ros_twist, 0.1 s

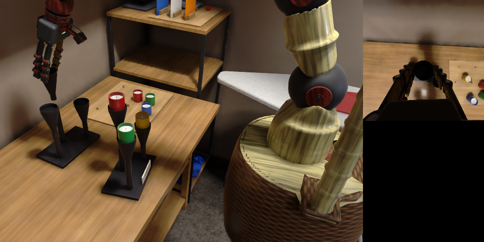R 797 36 302, 37 2 -93, 4 -100 -1, 51. Base. Camera 141 703 728, 25 -78 -57, -94 -34 5

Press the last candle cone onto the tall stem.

twist: {linear: {x: 0.000, y: 0.000, z: 0.000}, angular: {x: 0.00, y: 0.00, z: 0.00}}
gripper: {position: 0.040}
cmd_vel: {linear: {x: 0.000, y: 0.000}, angular: {z: 0.00}}
